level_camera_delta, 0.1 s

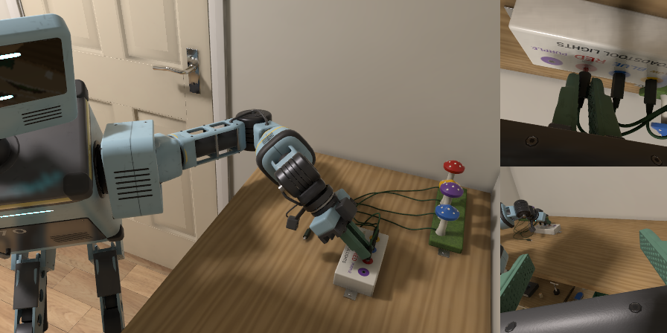R -536 369 413, 100 7 -2, -2 -11 -99, 110. L 238 623 642, 67 65 -34, 46 -1 89, 11. Base. Camera 685, 0 55 84, 100 -1 0

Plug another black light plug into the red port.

R501500500 L500509500500500501489 B500500500
